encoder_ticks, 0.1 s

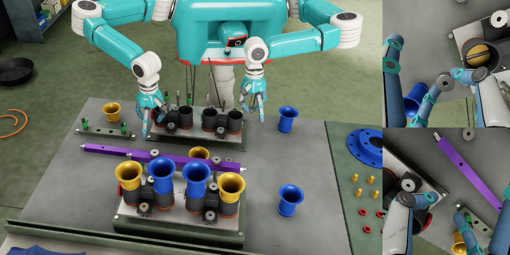R joints 86 70 -85 105 -82 78 -27, 459 -298 145, 0 0 -100, -19 -98 0, 33, tips 0 -23 123, 96 0 109, 0 23 123, -96 0 109. L joints 96 34 -82 104 -93 83 14, 428 52 157, 17 4 -99, 25 -97 0, 21, tips 0 16 123, 75 0 122, 0 -18 122, -76 0 122. Torso joints 430. Base. Camera 1316 -193 916, -72 3 -69, 3 100 0
3030,2842,1078,3241,1110,2936,1737,33,0,-23,123,96,0,109,0,23,123,-96,0,109,3137,2435,1114,3228,988,2993,2205,21,0,16,123,75,0,122,0,-18,122,-76,0,122,430,0,0,2048

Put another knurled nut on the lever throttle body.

3030,2842,1079,3241,1110,2935,1737,33,0,-24,123,96,0,109,0,23,123,-95,0,109,3169,2373,1136,3229,1007,3005,2200,6,0,5,117,75,0,122,0,-1,114,-76,0,122,430,0,0,2048
